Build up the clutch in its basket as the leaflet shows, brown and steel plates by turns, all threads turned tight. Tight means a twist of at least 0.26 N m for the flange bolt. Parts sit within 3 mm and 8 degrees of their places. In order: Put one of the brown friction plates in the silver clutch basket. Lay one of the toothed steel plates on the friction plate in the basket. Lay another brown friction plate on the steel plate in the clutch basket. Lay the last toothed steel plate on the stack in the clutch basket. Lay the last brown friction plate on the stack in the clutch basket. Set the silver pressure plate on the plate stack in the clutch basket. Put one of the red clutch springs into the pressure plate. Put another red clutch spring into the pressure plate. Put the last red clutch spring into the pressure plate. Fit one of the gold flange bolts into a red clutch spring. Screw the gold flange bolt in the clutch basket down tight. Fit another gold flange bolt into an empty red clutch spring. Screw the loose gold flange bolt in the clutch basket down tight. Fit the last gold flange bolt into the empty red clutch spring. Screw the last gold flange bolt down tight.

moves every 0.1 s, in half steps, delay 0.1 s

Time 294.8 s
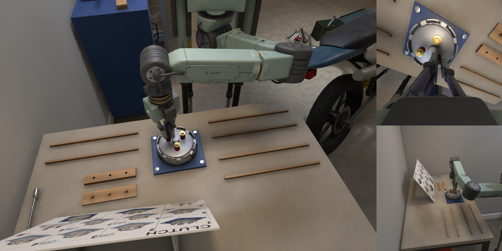C550 R477640359500600500413500451006e564595380

R499502502500614500500e499494502
R499502502500612500500e499494502
R499502502500612500500e500500500
R499502502500606500511
R500502500500566500500
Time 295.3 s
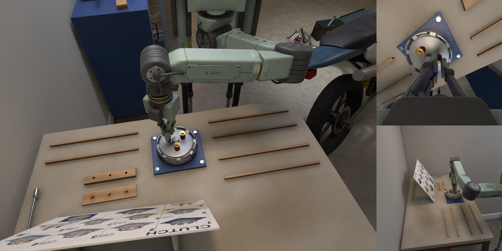C550 R477640359500600500413500550006e564595380

R500502500500524500500
hold
R501502498500492500500
R501500498500450500500
R501498498501406498500
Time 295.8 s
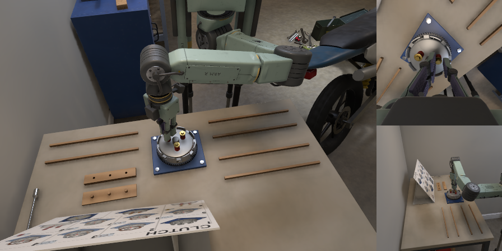C550 R477640359499600500417500555017e563596380

R501496498501382498500
R499496497500376500500e501450520
R499498497499378502500
R501500498500378500500e502480508
R501500498500382500500e499488504
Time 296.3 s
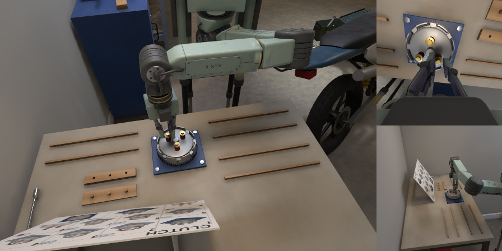C550 R477640359500600500408500461018e563587384

R501502498500378500500e503504499
R503500499500378500500e502502501
R500500500500380500500e502510497
R501500498498378499500e502498501
R502500501500378500500e498502499
